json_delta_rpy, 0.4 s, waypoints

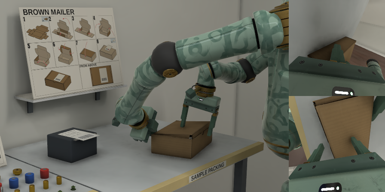R 383 -46 877, 19 -1 -98, 98 -2 19, 88. L 516 -4 846, -10 -81 -58, -7 -57 82, 0. Base. Camera -97 1425 1280, 41 -89 -19, -91 -42 1

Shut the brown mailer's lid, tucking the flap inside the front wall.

{"right": {"position": {"x": -0.1, "y": 0.4, "z": -8.8}, "rotation": {"roll": 0.1, "pitch": 2.3, "yaw": 0.0}}, "left": {"position": {"x": 0.3, "y": 0.0, "z": -0.4}}}
